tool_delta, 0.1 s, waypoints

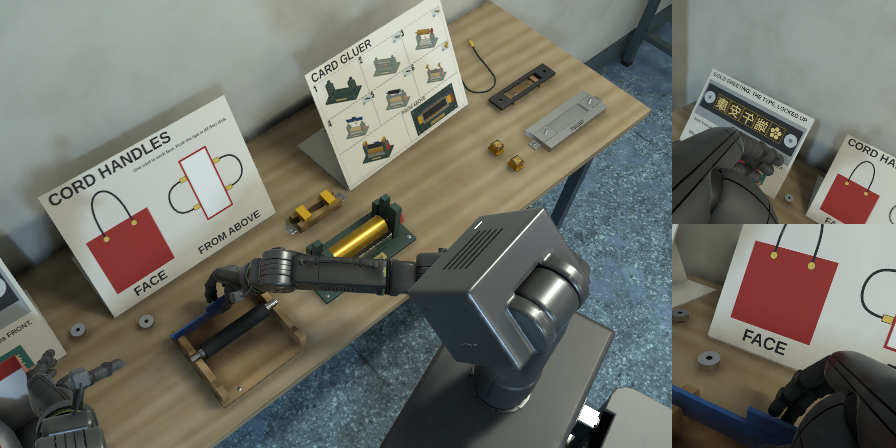R -232 1236 663, -36 88 -30, -64 0 77, 20, tips 13 23 105, 20 56 105, 6 56 105, -8 34 55, -18 32 50. L -330 854 370, 23 57 79, 97 -16 -16, 81, tips 13 10 103, 18 -89 104, 3 -89 105, -11 -90 102, -24 -88 86. Base. Camera 1303, 0 82 57, 100 0 0

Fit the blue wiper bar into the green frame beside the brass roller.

R501500500500500501492t500506500i500495500m500495500r500500500l500500499 L500500500500500500500 B500501500
